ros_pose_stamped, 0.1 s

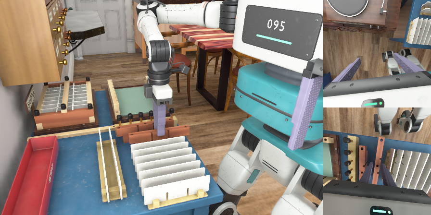R 336 -221 808, 0 0 -100, 24 97 0, 33. L 330 290 1029, 0 0 -100, 0 -100 0, 128. Base. Camera 676 406 1263, -43 -77 -47, -87 49 0
right_pose: {position: {x: 0.3360, y: -0.2210, z: 0.8076}, orientation: {x: -0.123, y: -0.992, z: 0.001, w: 0.001}}
right_gripper: {position: 0.0326}
left_pose: {position: {x: 0.3303, y: 0.2898, z: 1.0291}, orientation: {x: 1.000, y: 0.000, z: 0.000, w: 0.000}}
left_gripper: {position: 0.1280}
base: {forward: 0.0000, left: 0.0000, turn_left: 0.000}

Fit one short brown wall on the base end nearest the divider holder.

right_pose: {position: {x: 0.3359, y: -0.2206, z: 0.7854}, orientation: {x: -0.120, y: -0.993, z: 0.001, w: 0.000}}
left_pose: {position: {x: 0.3302, y: 0.2899, z: 1.0292}, orientation: {x: 1.000, y: 0.000, z: 0.000, w: 0.000}}
base: {forward: -0.0001, left: 0.0000, turn_left: 0.000}
